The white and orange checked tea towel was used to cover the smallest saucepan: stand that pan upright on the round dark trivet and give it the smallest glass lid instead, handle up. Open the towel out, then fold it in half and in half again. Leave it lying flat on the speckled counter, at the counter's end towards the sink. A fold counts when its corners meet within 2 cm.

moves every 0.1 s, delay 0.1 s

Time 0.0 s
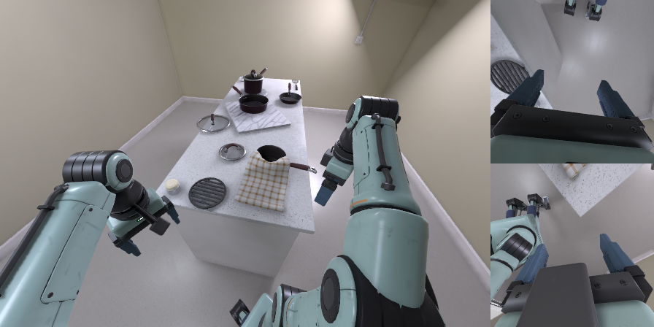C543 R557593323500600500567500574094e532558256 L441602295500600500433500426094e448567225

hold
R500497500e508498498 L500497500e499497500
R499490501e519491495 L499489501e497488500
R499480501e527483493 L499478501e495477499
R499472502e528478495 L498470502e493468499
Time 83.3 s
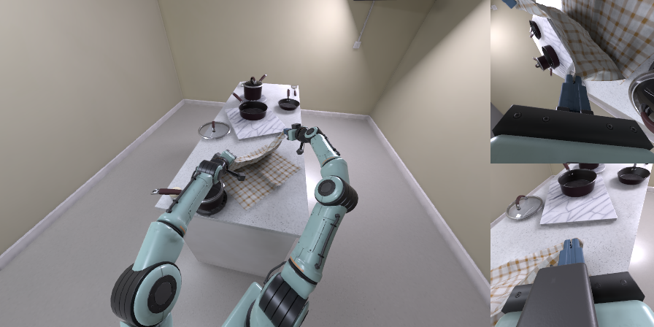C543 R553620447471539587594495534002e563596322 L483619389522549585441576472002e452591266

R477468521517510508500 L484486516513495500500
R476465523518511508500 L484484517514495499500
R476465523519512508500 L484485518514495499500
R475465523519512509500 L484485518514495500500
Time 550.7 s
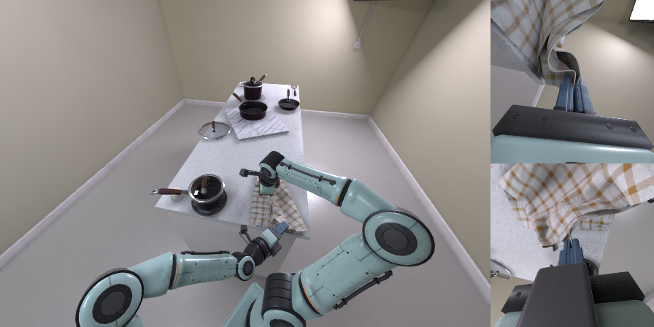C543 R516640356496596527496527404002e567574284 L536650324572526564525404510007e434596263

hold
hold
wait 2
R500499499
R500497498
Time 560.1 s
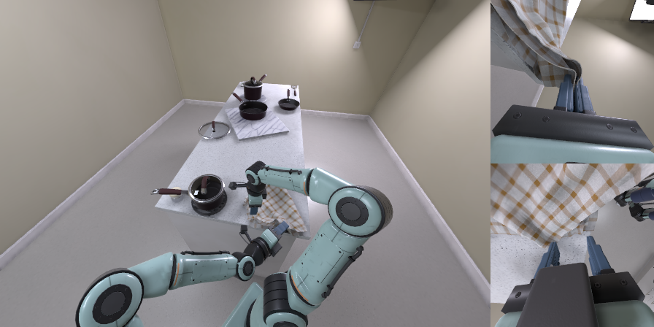C543 R505657350497600504511504401050e552569296 L537650324572526564525404510007e435596263

R495497519499478498503
R495501518499478498500
R495504517499477499500
R495506516499477499500
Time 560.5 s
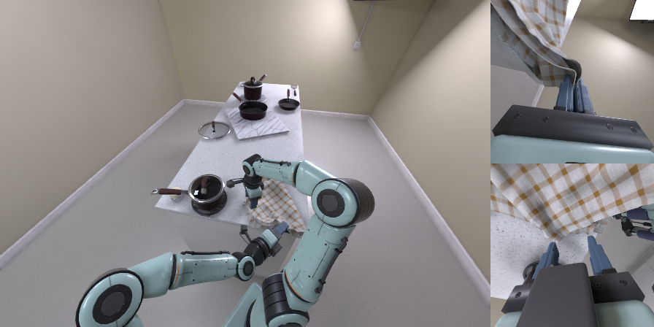C543 R503656356498600502536502407053e541567299 L536650324572526564525404510007e435596263

R495506517500477500505
R495507517500478499500
R495507518500477499503
R495508517500477499500
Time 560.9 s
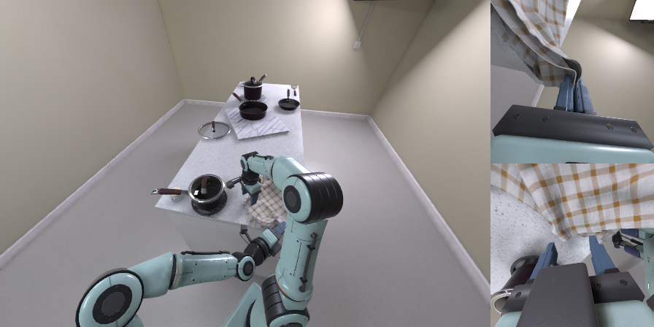C543 R502658362499600500559501419061e523565299 L537650324572526564525404510007e435596263

R495508516500478499500
R496507513500482500500
R497505510499487500500
R498503505499492500500
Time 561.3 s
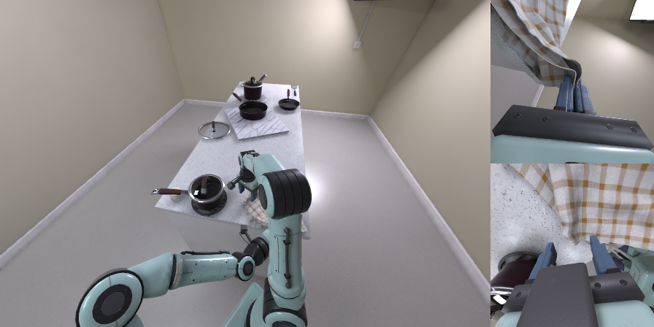C543 R500661367500600500577500436061e515567303 L537650324572526564525404510007e435596263

hold
hold
hold
R500505500500500500496
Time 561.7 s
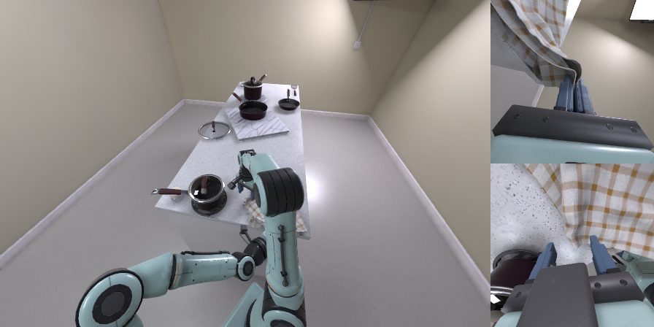C543 R500662368500600499580499440061e514568304 L536650324572526564525404510007e435596263

R500511499500500500486
R500520498
R500526497
R500527497
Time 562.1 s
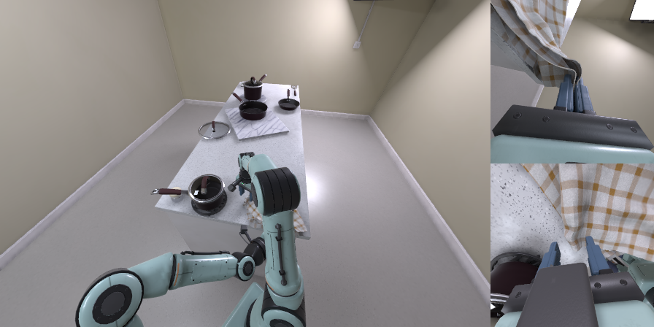C543 R500667367500600499580499440047e512569305 L537650324572526564525404510007e435596263

R500525498
R499520499
R500515500
R499509499
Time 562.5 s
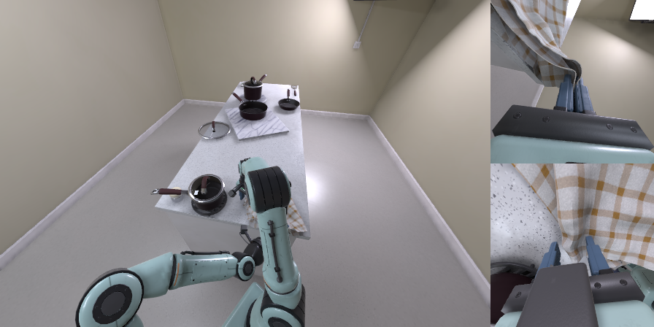C543 R500675367500600499580499440047e509571308 L537650324572526564525404510007e435596263

R500504500
hold
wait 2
R500500500501500500483
hold
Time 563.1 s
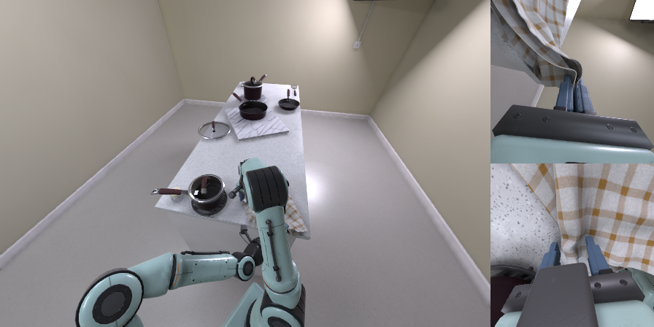C543 R500676367500600499580499440047e508571308 L536650324572526564525404510007e435596263

hold
hold
hold
R500500500500501500490
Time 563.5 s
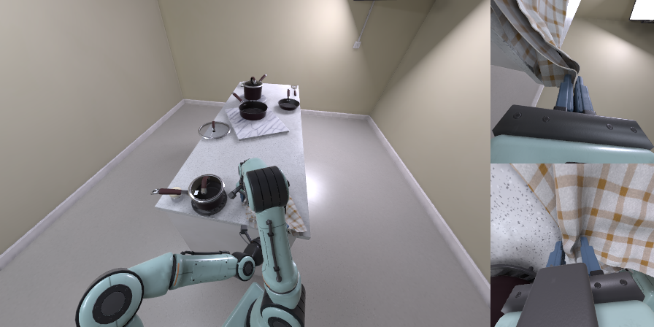C543 R500676367500600500580500440030e509571308 L537650324572526564525404510007e435596263

R500500500500500500490
R500500500500500500495
hold
hold
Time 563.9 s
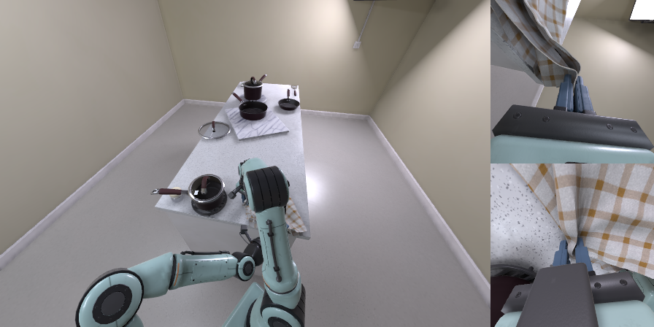C543 R500676367500600500580500440015e509571308 L536650324572526564525404510007e435596263

hold
R500500500500500500492
R500500500500500500492
hold
hold
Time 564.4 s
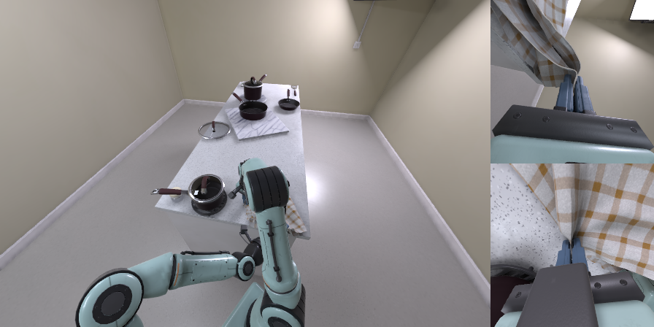C543 R500676367500600500580500440007e509571308 L536650324572526564525404510007e435596263

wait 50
R501497500
R503491501
R506482501
R508472502
R509469502
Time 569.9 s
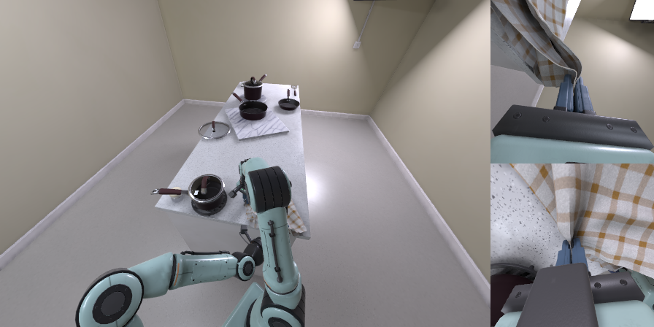C543 R501672367500600500580500440007e512569306 L537650324572526564525404510007e435596263

R508472502
R506481501
R503490500499500500500
hold
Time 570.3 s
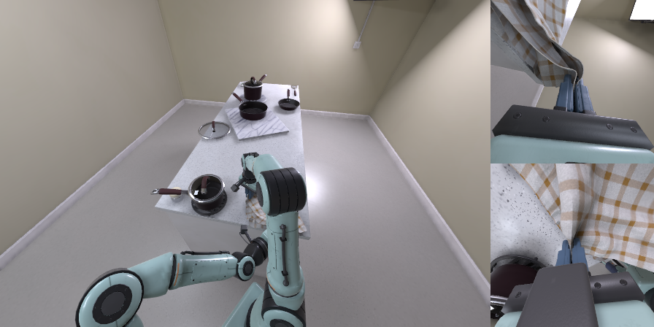C543 R503663368500600500580500440007e517567304 L536650324572526564525404510007e435596263

hold
hold
hold
Re504500501
Re511500502
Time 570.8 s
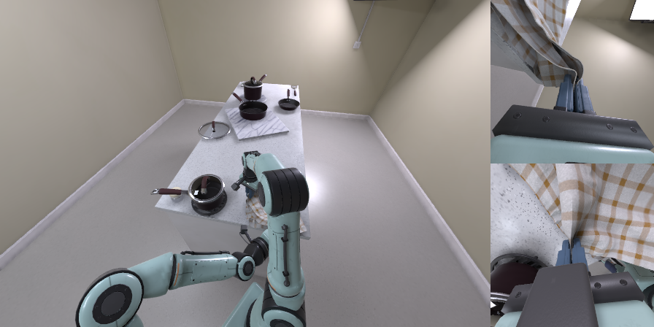C543 R504663367500600499580500440007e517568304 L537650324572526564525404510007e435596263

Re516501503
Re517501504
Re516501503
Re514501503
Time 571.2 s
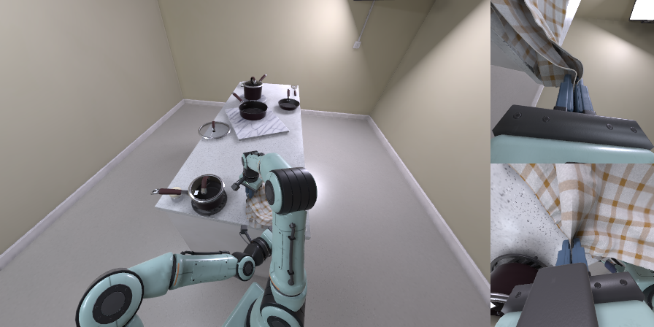C543 R503663367500600499580499440007e521568305 L536650324572526564525404510007e435596263

R499500500e512502503
Re511502502
hold
Re509502502
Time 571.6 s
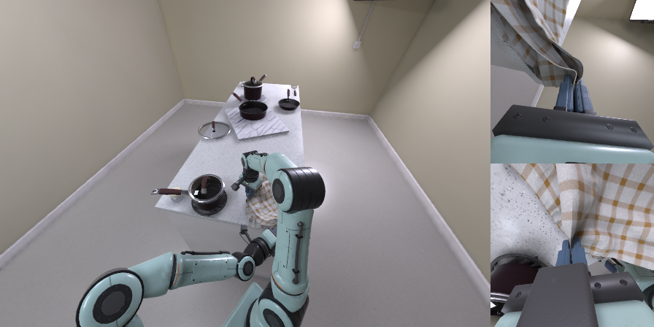C543 R503663367500600499580500440007e526568306 L537650324572526564525404510007e435596263

hold
Re510502503
hold
Re509502502
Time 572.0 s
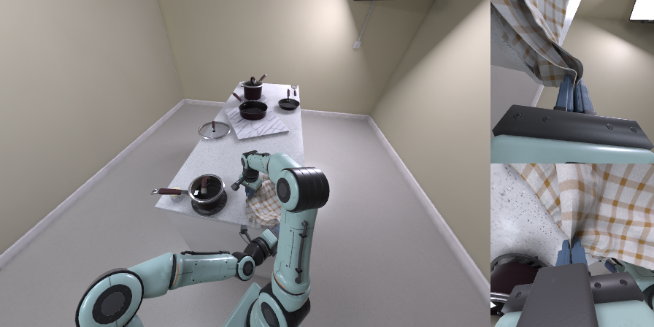C543 R503663367500600499580499440007e529569307 L536650324572526564525404510007e435596263

hold
Re508502502
hold
Re509502503
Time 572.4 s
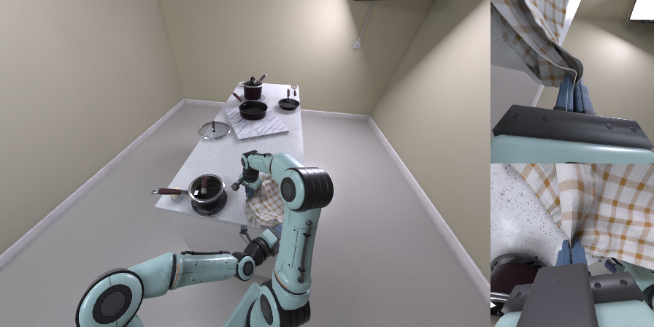C543 R503663367500600499580500440007e530569307 L536650324572526564525404510007e435596263

hold
R500500500e509503503
Re508503502
Re510504503
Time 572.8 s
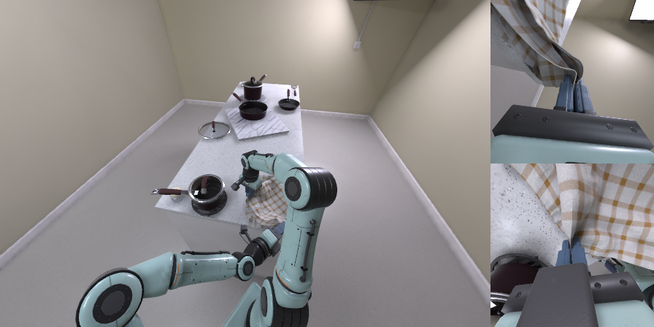C543 R503663367500600499580500440007e534570308 L537650324572526564525404510007e435596263

hold
Re510504504
R500497501500501500500 L500498500
R503492503500503500500 L500496501500500501500
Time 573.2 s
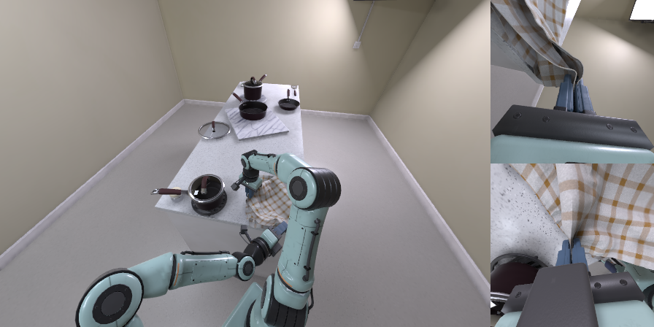C543 R504663367500600499580500440007e537572309 L536650324572526564525404510007e435596263

R506485506500506500500 L501493501501500502500
R509478508500509500500 L500490501502501503500
R510474510500512500500 L500489501502501503500
R511472511500512500500 L500488502502501504500
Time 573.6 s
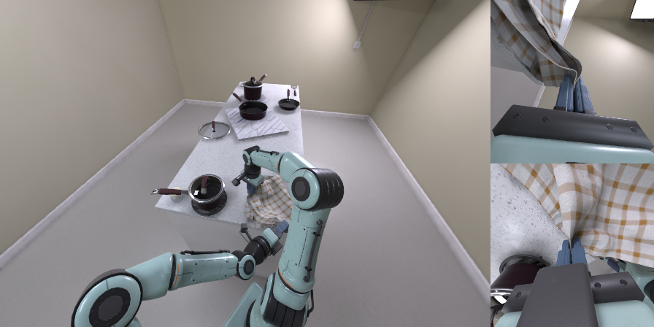C543 R506656370500600499574500433007e536571307 L537647324572527564528404509007e436593261

R512472511500513500500 L501488502502501504500
R513472512500513500500 L501487503502501504500
R514473512500513501500 L500487502503501505500
R515475513500514501500 L499486503503501506500
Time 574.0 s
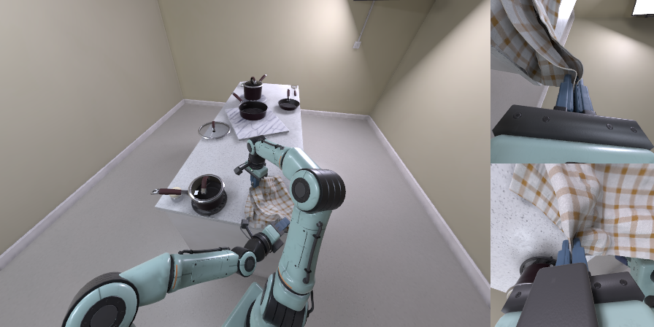C543 R510647374499600499563500422007e536570306 L537643325571529564532406506007e438588258

R516476514500514502500 L499486503504502507500
R518478515500515502500 L500485503505502507500
R519478515500515503500 L499485504505502507500
R519479515500516503500 L499485504505502507500
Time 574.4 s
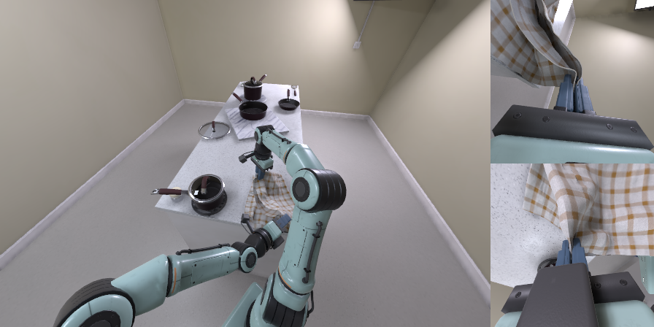C543 R516639379496600499548501412007e537571307 L537638326570531564540408500007e440582254

R519478515500516503500 L499484504505502507500
R519479515500516503500 L499484503506502507500
R519479514500515503500e508507508 L499483503506502508500
R519478513500514504500 L499483503505502508500
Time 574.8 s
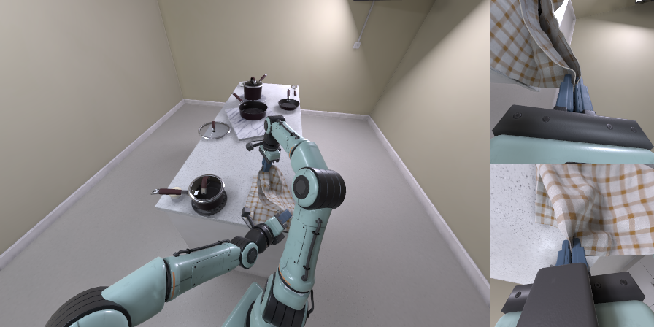C543 R522632383493600500533502406007e538572309 L536634327569533565547412495007e442579251

R520477512500514505500 L499481503505502508500
R521477511500513506500 L498480504505502509500
R521477510500512507500 L497478504505502510500
R521478509500512507500 L497477505505502510500
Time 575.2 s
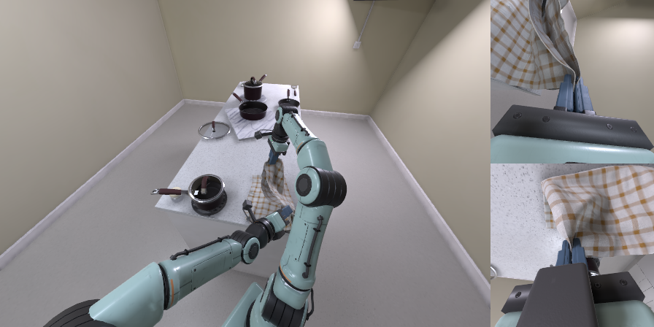C543 R530624387486599502516504401007e542575312 L536626329567536565556418487007e446573245

R521478508500512508500 L497477504505503510500
R521477508500512508500 L497477504505503510500
R519479507499510507500 L497479504504503510500
R515483506499508506500 L498482503504502508500
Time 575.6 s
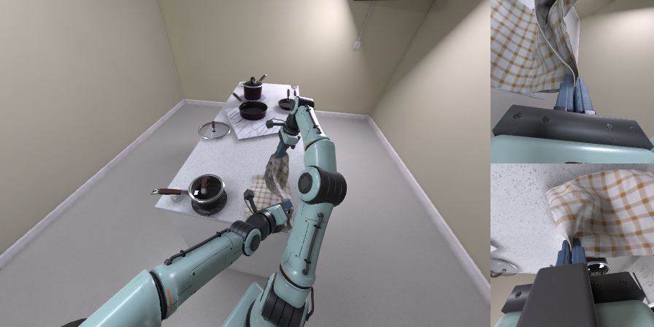C543 R536617390478598504503505400007e544577314 L535619330565540565564425482007e448570241

R510489504499506504500 L499488503502501506500
R505494502
hold
L499500500
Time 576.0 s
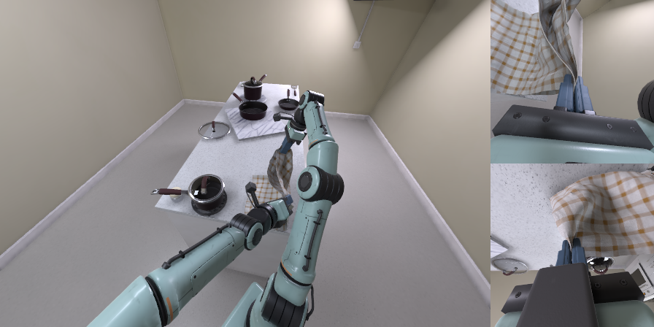C543 R539613391474596505496504400007e545581318 L534615331563542565569430479007e451568238

R500500500
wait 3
R501500501501500504500 L499498501501501501500
R503500502502500509500 L498496503502502501500
R505501503503500515500 L497493505503502503500
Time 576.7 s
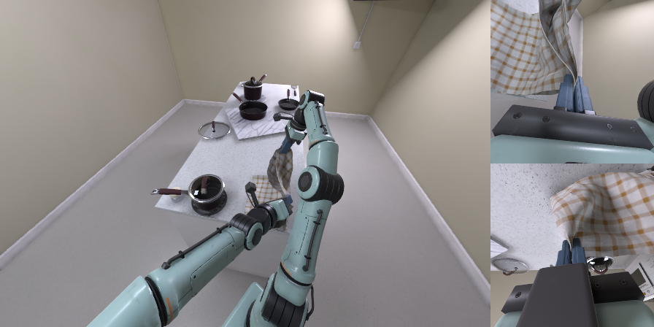C543 R540613391472596505496504400007e546581318 L534615331563542565569431478007e450568238

R507501504504500518500 L496492507504502503500
R507499505504500520500 L495489508504503504500
R507497506504500519500 L494486509504503504500
R504496506504500516500 L493484509504503504500
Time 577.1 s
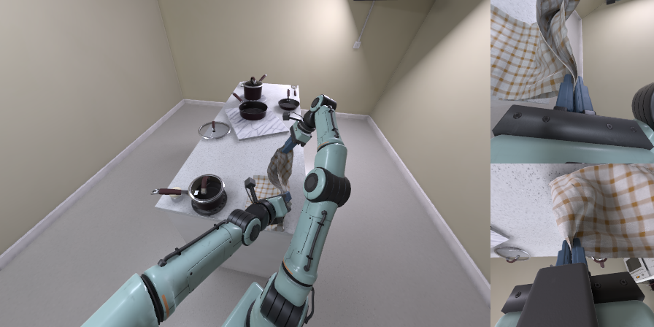C543 R542613392453588509495508400007e552584318 L532612333563542565571434474007e449569239

R503497506503500513500 L492482509504502504500
R502496505502500510500 L492482509504502503500
R502496505502500509500 L492482508503502503500
R501496505502500508500 L493483508503502503500e493505505
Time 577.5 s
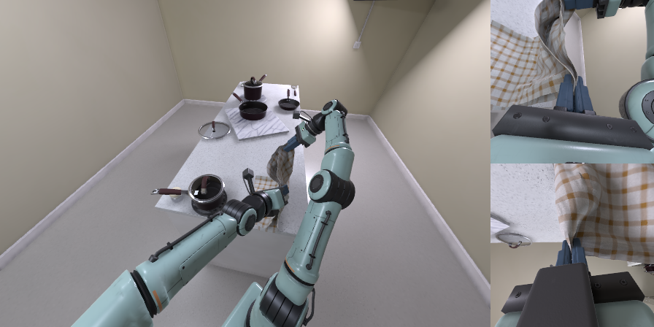C543 R543612394440579512493510401007e556588320 L530606336563542565573439469007e447570240

R500497505502500507500 L494485507e493504504
R500498503501500505500 Le495504504
L498495502
hold
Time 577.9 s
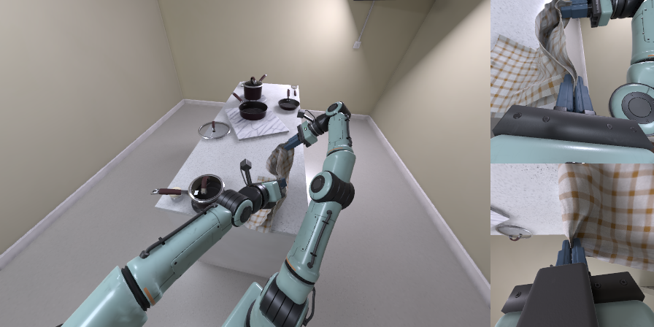C543 R543611396434574514493512401007e557590321 L528602339563542565573441466007e445571241

hold
hold
L500500500
R500500500
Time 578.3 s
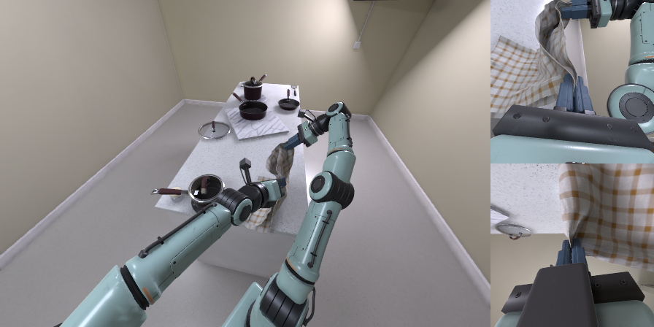C543 R543610396434574514493512401007e557590321 L528602339563542565573441466007e445571241

hold
L500499500
R497498500 L497495501501501501500
R494497501 L495490503502501502500
R490496502 L492486505502501502500
R489495502 L491484505502501502500
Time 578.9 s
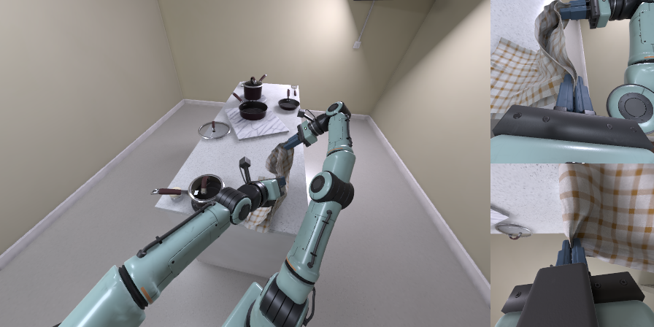C543 R542610396434574514493512401007e556590321 L527600339563542565574442465007e445571241

R489495502 L489482505502501502500e492505504
R489495501 L489482505502501502500e491505504
R489495501 L489481505502502502500e493505504
R488495501 L489482506502502502500e496503503
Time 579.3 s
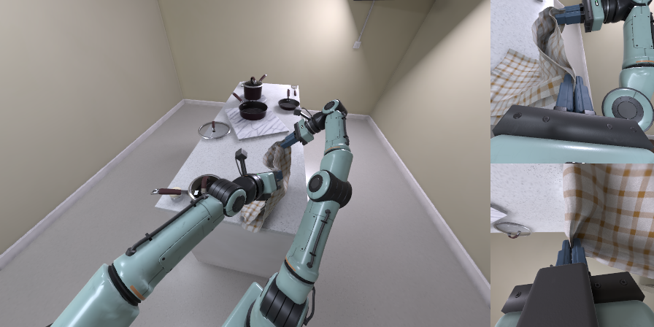C543 R538608396434574514493511401007e555589321 L524594341563542565575445463007e442573242

R490495502 L490484505502502502500e497502503
R491496502 L492487505e498502502
L495491503e499501501
L498495501501500500500e500501500
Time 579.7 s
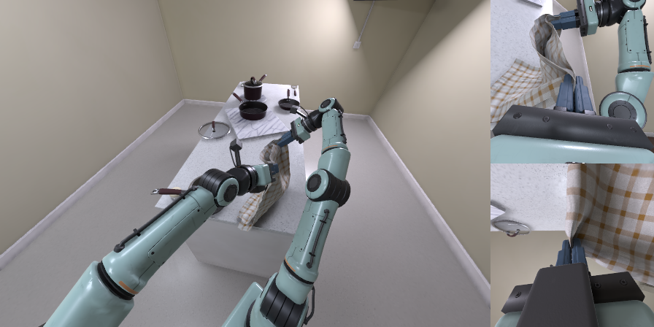C543 R535607397434574514493512401007e554588321 L520589343564542565575447461007e441573243

hold
hold
L500500500
hold
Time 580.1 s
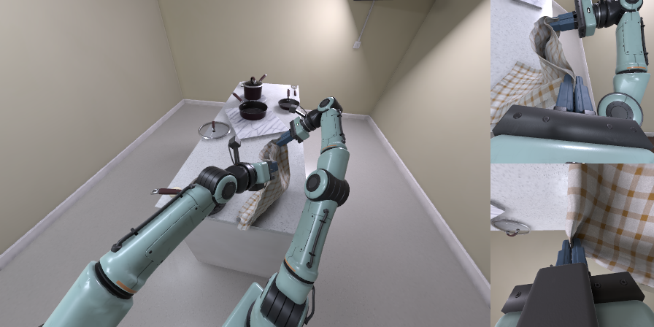C543 R534606397434574514493512401007e553588321 L520588343564542565575447460007e441573243

hold
hold
hold
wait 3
R504498501503501499500 L503500501
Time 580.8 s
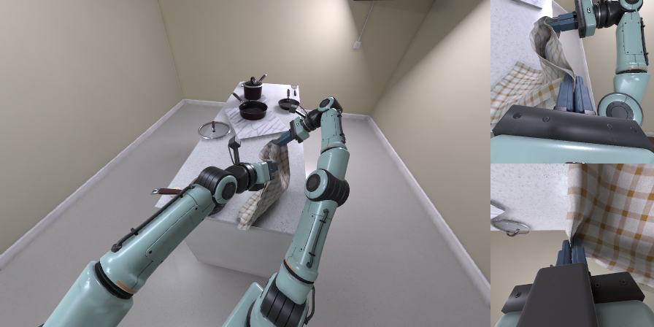C543 R534607397434574514493512401007e553588321 L520588343564542565575447460007e441573243

R509497502506503498500 L507500502
R514496503510504497500 L512500503
R518495503512505497500 L515499504
R520494504513505497500 L515499505
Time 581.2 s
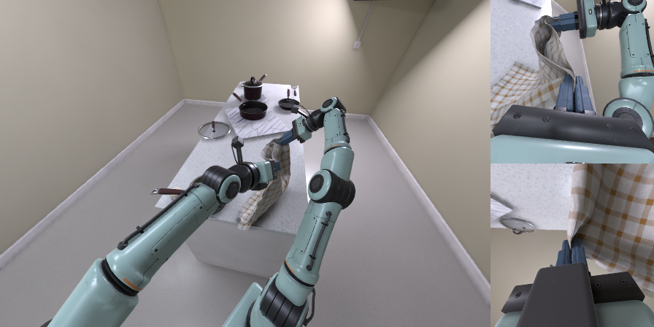C543 R538605398437574523489521403007e554583316 L523588344564542565575447460007e444574245

R521494504514506496500 L516500505
R520494505514506496500 L516500505
R520495505513506496500 L517501504
R520495505512505497500 L517502503
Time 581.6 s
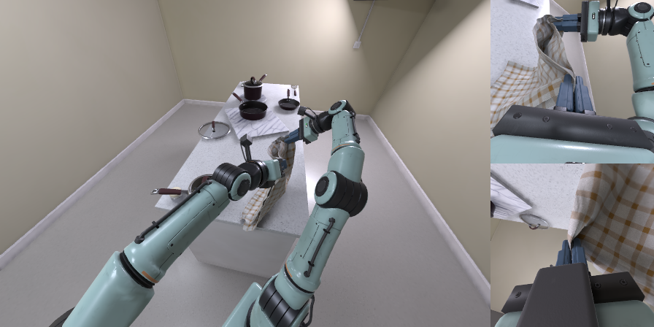C543 R545603399442572539484537408007e553577308 L529588345564542565575447460007e448574247

R521496506511504498500e502492488 L518504503
R521497506510504499500e504495490 L519504502
R520497506510503499500 L519505502
R518498506509503499500 L517505501
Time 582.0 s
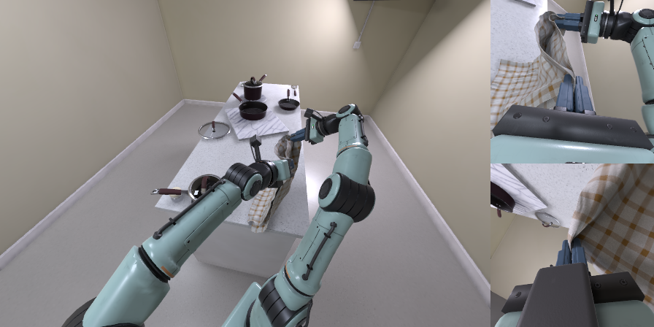C543 R551602401445568549481547414007e553575305 L534589346564542565575447460007e451574249

R515497505507502499500 L514504501
R510498503504502499500 L509502500
R505499501502501499500
hold
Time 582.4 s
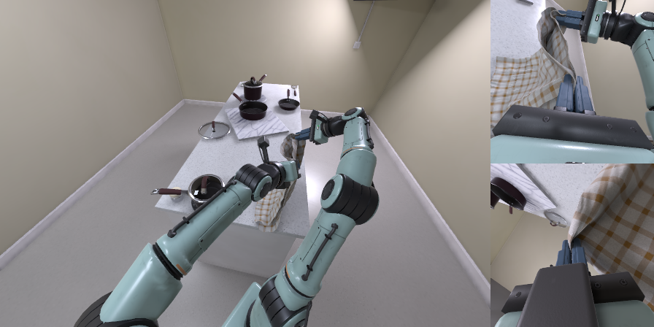C543 R556602403447564555480554418007e554575304 L539590346564542565575447460007e455575250

R500500500
hold
hold
hold
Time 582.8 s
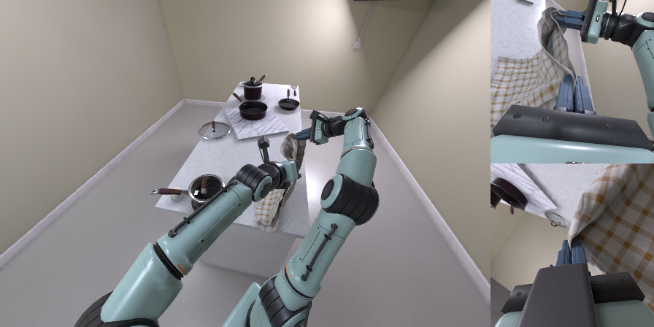C543 R556602402448564556480554418007e554574303 L539590346564542565575447460007e455575250

hold
hold
hold
hold
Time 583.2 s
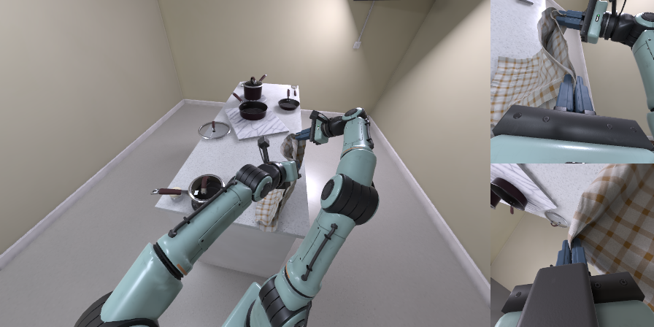C543 R556602402448564556480554418007e554574303 L539590346564542565575447460007e455575250

R503503500498501498500 L502505499
R507507499497501496500 L505510498499501499500
R512513498494502493500 L509519497498501498500
R516516497492502491500 L512525497498502497500
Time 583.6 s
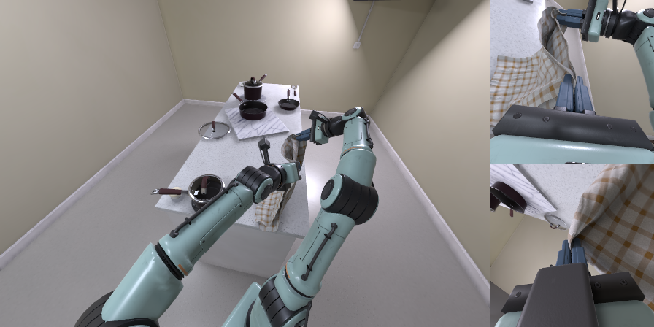C543 R558604402451568554481552417007e554575304 L540593346564542564574446460007e455575250

R518519496490503489500 L514529496498502496500
R519520496490503489500 L514530496498502496500
R518520496490503489500 L514529495497501495500
R517519497490503489500 L514530495496501495500
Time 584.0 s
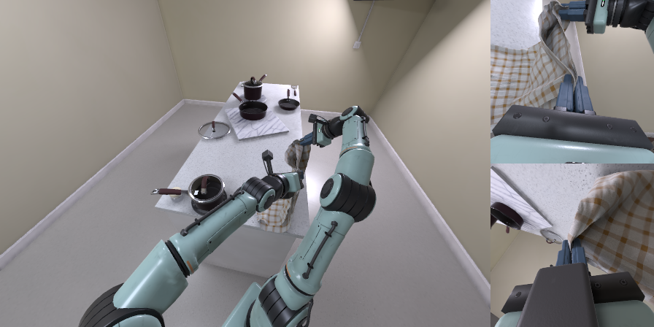C543 R564610401461579547484544412007e555577307 L545603345567540562571442460007e455577253

R515518497490503489500 L515530494495501494500
R513518497490503489500 L514530494495501494500
R511518497490503490500 L513530494495500493500
R510518497490503490500 L513530494495500493500
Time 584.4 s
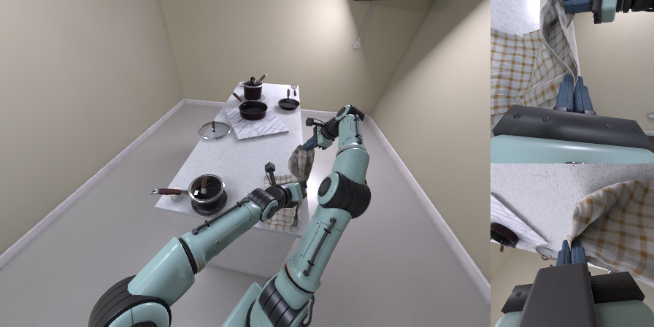C543 R569617400474589538486535408007e555579310 L550613343571539559566435464007e456579255

R509520498490504490500 L512530494494500492500
R507520499490504490500 L511529495493499492500
R505521499490505491500 L507529496492499491500
R502520498490505492500 L505527496492498490500
